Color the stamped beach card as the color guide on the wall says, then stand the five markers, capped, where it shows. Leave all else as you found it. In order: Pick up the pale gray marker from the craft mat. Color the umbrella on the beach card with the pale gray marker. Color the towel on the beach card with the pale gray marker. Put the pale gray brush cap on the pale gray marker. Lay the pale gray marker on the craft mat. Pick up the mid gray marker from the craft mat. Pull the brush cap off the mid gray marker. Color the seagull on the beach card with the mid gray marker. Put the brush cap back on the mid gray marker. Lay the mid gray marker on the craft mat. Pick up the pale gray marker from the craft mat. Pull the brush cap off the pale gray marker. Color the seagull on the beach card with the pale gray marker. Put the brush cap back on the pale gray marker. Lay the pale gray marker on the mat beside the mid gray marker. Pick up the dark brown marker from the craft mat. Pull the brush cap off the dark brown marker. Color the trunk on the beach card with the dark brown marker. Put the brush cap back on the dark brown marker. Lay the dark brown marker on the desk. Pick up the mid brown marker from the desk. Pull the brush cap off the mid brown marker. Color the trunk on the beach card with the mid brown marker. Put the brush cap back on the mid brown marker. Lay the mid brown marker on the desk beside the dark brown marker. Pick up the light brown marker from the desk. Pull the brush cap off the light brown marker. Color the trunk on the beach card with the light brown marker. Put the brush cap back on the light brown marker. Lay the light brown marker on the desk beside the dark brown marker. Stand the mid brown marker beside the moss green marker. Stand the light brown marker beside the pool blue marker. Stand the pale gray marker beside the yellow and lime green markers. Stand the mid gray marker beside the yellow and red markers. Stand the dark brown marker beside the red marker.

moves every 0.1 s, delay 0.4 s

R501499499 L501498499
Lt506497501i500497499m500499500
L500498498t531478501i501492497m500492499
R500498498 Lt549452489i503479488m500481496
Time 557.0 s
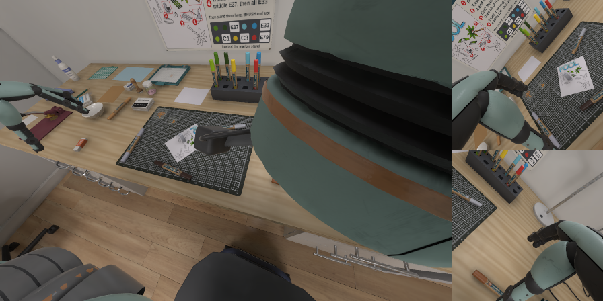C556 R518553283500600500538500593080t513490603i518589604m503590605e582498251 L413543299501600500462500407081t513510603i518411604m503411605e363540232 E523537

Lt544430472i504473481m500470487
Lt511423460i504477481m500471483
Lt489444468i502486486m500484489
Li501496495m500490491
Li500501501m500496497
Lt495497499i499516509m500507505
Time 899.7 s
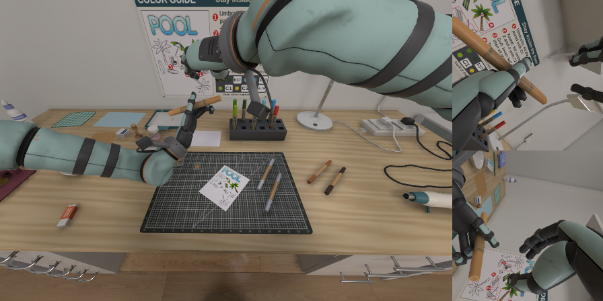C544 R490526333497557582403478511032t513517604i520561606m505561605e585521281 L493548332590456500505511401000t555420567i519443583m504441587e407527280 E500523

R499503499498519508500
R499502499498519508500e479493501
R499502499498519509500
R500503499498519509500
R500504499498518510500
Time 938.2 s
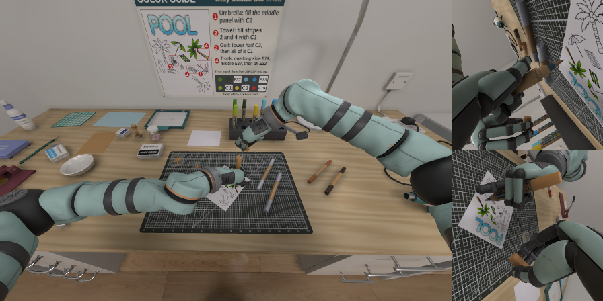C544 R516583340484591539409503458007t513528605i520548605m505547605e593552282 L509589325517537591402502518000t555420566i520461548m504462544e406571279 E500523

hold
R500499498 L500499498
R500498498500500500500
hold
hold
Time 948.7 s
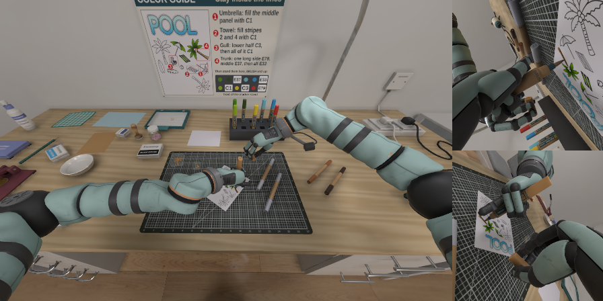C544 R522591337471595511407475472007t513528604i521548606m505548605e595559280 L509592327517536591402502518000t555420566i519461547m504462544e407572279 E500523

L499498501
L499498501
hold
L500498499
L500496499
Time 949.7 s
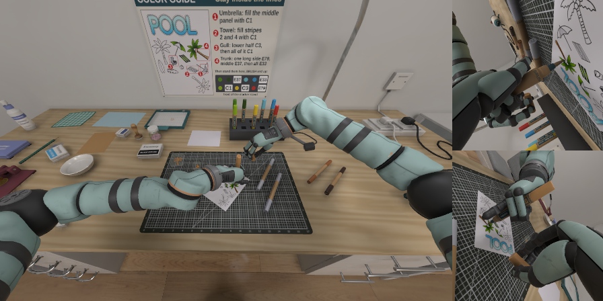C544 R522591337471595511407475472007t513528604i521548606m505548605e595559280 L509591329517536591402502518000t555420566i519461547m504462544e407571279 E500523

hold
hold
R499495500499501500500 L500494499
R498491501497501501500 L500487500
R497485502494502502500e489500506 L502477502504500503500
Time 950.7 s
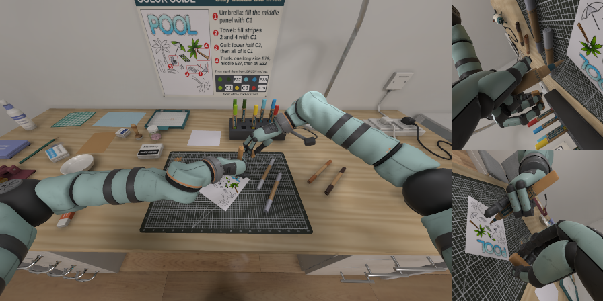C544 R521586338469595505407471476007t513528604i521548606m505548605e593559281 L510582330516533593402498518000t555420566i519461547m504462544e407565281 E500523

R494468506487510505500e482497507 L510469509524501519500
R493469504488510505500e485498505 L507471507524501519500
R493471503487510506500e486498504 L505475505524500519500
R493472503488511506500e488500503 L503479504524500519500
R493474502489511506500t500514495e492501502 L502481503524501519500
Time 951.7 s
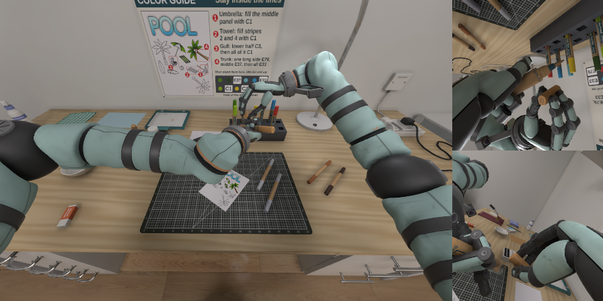C544 R514554345448582475415454526007t513528604i521548606m505548605e578556288 L519550339523458588430430485000t555420566i519461547m504462544e423539288 E500523

R492482496490512508500 L492493497524501519500e494493497
R493483496491512508500 L491494496524500519500e494494497
R493484495491512508500 L490496494524500519500e493493496
R493485495491512508500 L489498493524501519500e492494496
R493485494491512508500 L488499493524501519500e493494496
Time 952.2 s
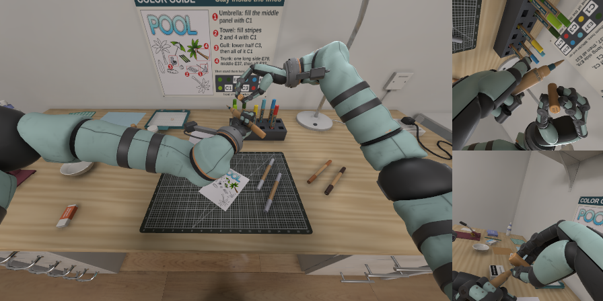C544 R510542344432569473431453554007t512528604i521548606m505548605e583556286 L517544338544435562458424450000t555420566i519461547m504462544e422532287 E500523

R493486494491512508500 L487500493524500518500e493495496
R493486493492512509500 L487500491525500519500
R492488491492513509500 L486502490524501519500
R492489491492512509500 L485504489523501518500
R492489492492512510500 L485504489522500517500
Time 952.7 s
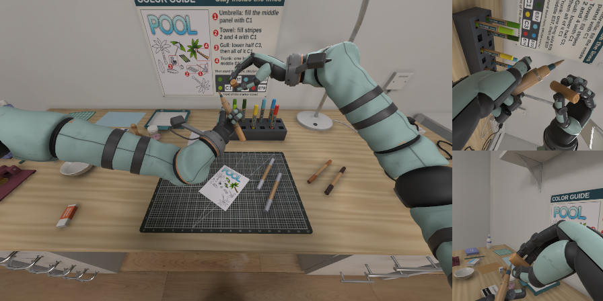C544 R506535342419555479451455574007t512528604i521548606m505548605e590558283 L513544335567433532480442421000t555420566i519461547m504462544e418527285 E500523

R492490491492512510500t502514495m500493497 L488503491519500515500
R492490490492511510500 L491501493515500512500e498491496
R492491489492511510500 L494500495510500508500
R492492489492512510500 L497500496506500505500
R491492490492512511500 L498499498503500502500
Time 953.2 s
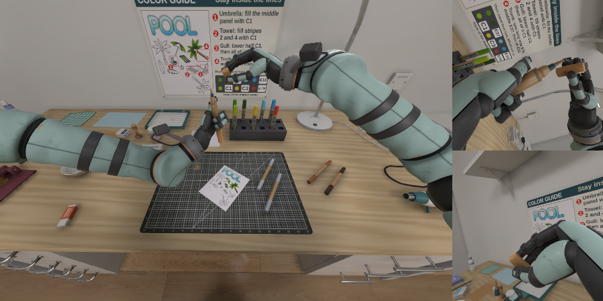C544 R501528339407535495481463591007t512528604i521548606m505548605e598553279 L505547329589455503494482402000t555420566i519461547m504462544e411523281 E500523

R491493490493512511500
R492493489493512511500
R492493489493511512500
R492493489493511512500
R492496490493510510500
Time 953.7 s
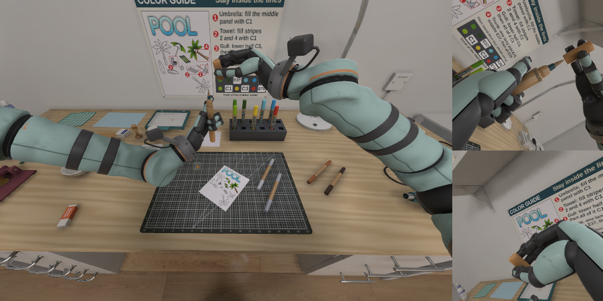C544 R496524334402517512507476597007t512528604i521548606m505548606e597557280 L503548327594465497496496400000t555420566i519461547m504462544e410520279 E500523

R493502492495508508500
R496508494497506505500e482521500
R498510496e488520497
R499508498500500501500e494516496
R500503499500500501500t503513496e498509497
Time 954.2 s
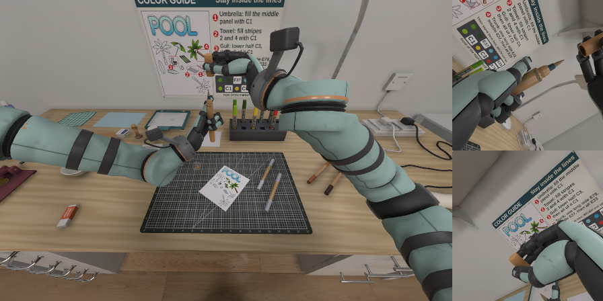C544 R492521330405500530530492595007t512528604i521548606m505548606e584569284 L503548327594465497496496400000t555420566i519461547m504462544e410520279 E500523

hold
R500499499
hold
Rt502515495i498492497
R500501499499501499500t502516494m500492496e496504499
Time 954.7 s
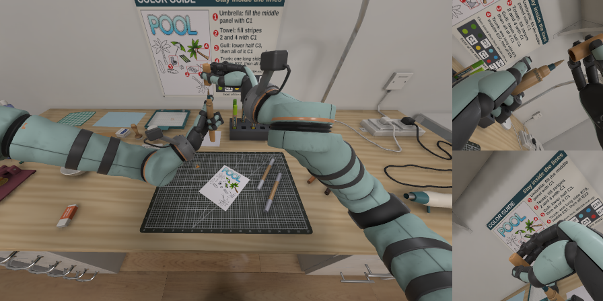C544 R491525329406496534534495594007t513528604i521548606m505548605e578577283 L503548327594465497496496400000t555420566i519461547m504462544e410520279 E500523

R500504499497502499500e492508498
R500508498e493512497
R500510498e495515495
R500512499
R500510499
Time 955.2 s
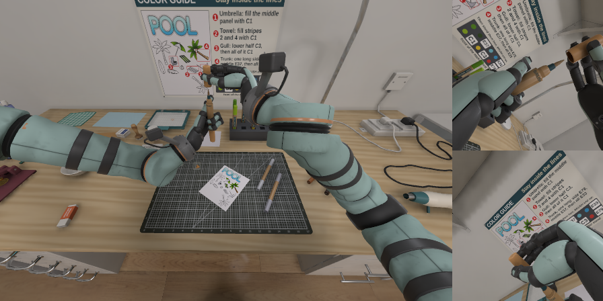C544 R491526329406498535535496594007t513528604i520548605m506548605e577578283 L503548327594465497496496400000t555420566i519461547m504462544e410520279 E500523

R501508499
R501505499
R500504499
R500504499t501512496i499494498m499494497
Rt500504499i500498499m500498499
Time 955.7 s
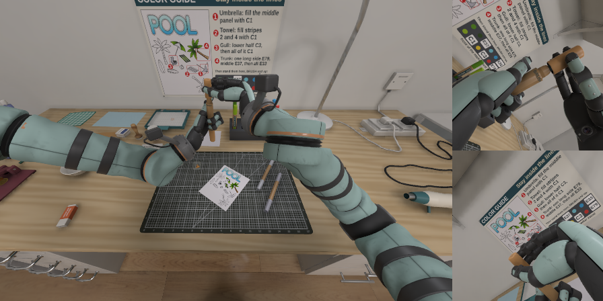C544 R491532329407498536536498593007t513528604i520548605m506548605e575584280 L503548327594465497496496400000t555420566i519461547m504462544e410520279 E500523

Rt500499500i500501500m500501500
Rt500499500i500502500m500501500
Rt500499500i500502500m500502500
Rt500498500i500502500m500502500
Rt500494500i500507500m500507500
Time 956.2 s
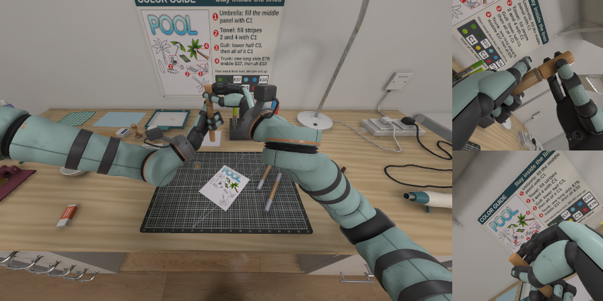C544 R492535329407498536536498593008t513527604i521548605m506548605e576587278 L503548327594465497496496400000t555420566i519461547m504462544e410520279 E500523

Rt500490500i500511500m500512500
Rt500493500m499510500
hold
hold
hold
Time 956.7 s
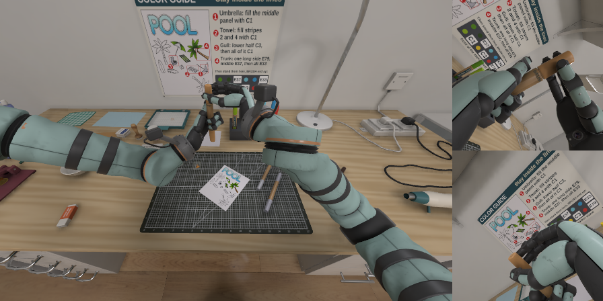C544 R492535329407498536536498593018t513523604i521553606m506553606e576587278 L503548327594465497496496400000t555420566i519461547m504462544e410520279 E500523

Ri499500500
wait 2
R500494499
R500488499
R499479499500500499500
R496473500499501499500e492478512
R482472507499503497500
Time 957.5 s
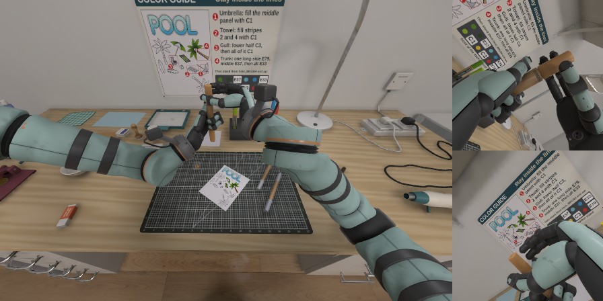C544 R492535329407498536536498593031t513517604i520561605m505562606e576587278 L503548327594465497496496400000t555420566i519461547m504462544e410520279 E500523

R469475515498505496500
R466482519499507497500e453484510
R469489520500509500500e454494503
R478497517500508502500e463502498
R487502512501506503500e474508494
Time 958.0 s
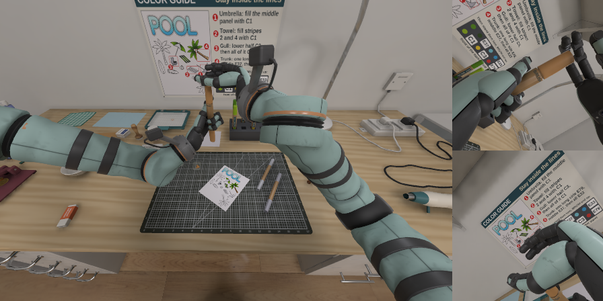C544 R490526330407500537537498593031t513517604i520561605m505562606e570577284 L503548327594465497496496400000t555420566i519461547m504462544e410520279 E500523

R494507506501504502500e487510494
R498509501
R501509499
R501507499500500501500
R502505500501500502500 L501498499500500501500
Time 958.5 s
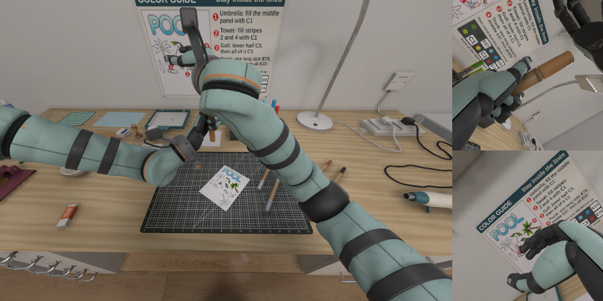C544 R474520342413502549549499587031t513517604i520561605m505562606e549574286 L503548327594465497496496400000t555420566i519461547m504462544e410520279 E500523

R502503500502500502500 L501497498
R502501499502500502500 L501496498501500502500
R502501499502500503500 L502495499
R502502500502500503500 L502494499501500502500
R502504501503500504500 L502494499501500503500
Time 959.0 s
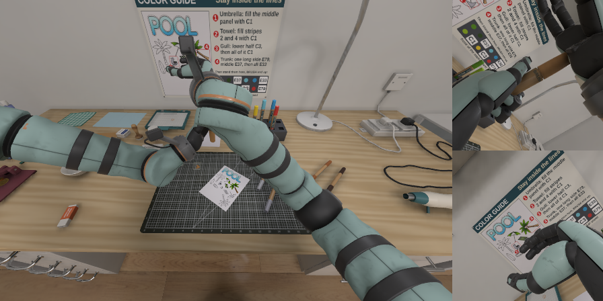C544 R473525343414500551551499586031t513517604i520561605m505562606e548578284 L503549327594465497496495400000t555420566i519461547m504462544e410520279 E500523

L502493499
R502504500503500504500 L502492498501500503500
hold
R502504500
hold
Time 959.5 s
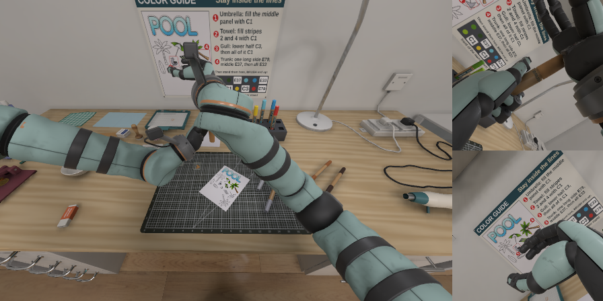C544 R474526343414497551551498586031t513517604i520561605m505562606e549580284 L503549327594467497496495400000t554420566i519461547m504462544e410519279 E500523

hold
R502505500504500506500 L502493499502500504500
R503505500505500507500
hold
hold
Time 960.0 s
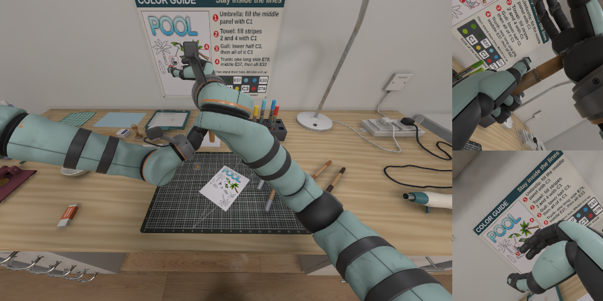C544 R474526343414498551551498586031t513517604i520561605m505562606e549579284 L503548327594466497495495400000t554420566i519461547m504462544e410519279 E500523

hold
R501502499502500504500 L501496498501500503500
R499501498500500501500 L501498498500500501500
R499499498500500500500 L500503499
R500498498501500501500 L500507499500500502500
R504497495501500501500e506501501 L500510499500500501500
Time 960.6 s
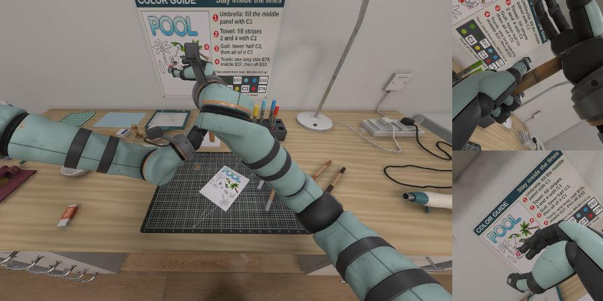C544 R474526343414497551551498586031t513517604i520561605m505562606e549580284 L503548327594466497495496400000t554420566i519461547m504462544e410519279 E500523

R510497491 L501510499
R520497485 L501505499500500500500
R528498479
R532498475e521515495 L501499498
R533499475e522514494
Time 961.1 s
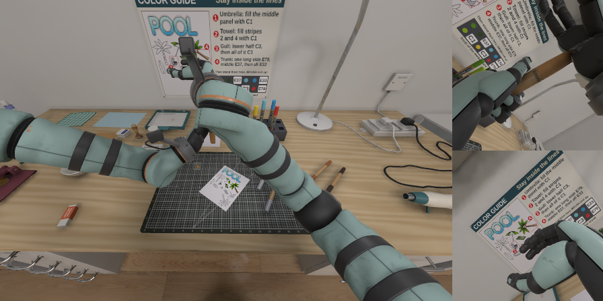C544 R474526342414502551551499586031t513517604i520561605m505562606e549578284 L503550327594465497495496400000t555420566i519461547m504462544e410522280 E500523

R525508481e519517491
R514517489e516518489
R506522495e514518489
R502523498e513516489
R500519499
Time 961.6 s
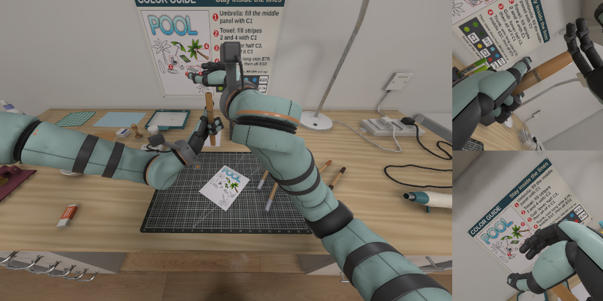C544 R487525333414501551551499586031t513517604i520561605m505562606e557585281 L503552327594465497495496400000t555420566i519461547m504462544e410523280 E500523

R501498499500500500500
hold
hold
hold
hold
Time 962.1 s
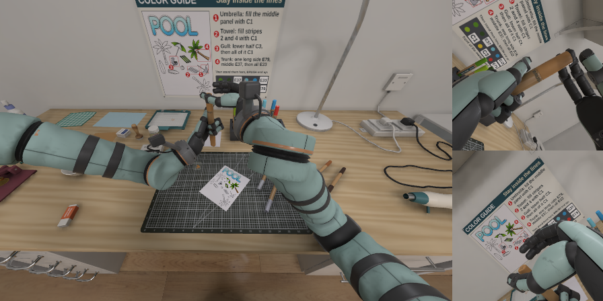C544 R492533329414501551551499586031t513517604i520561605m505562606e562592278 L503552327594465497495496400000t555420566i519461547m504462544e411523280 E500523

Re505497501
Re517487507
Re529476512
Re532470512
Re531467510
Re524471507
hold
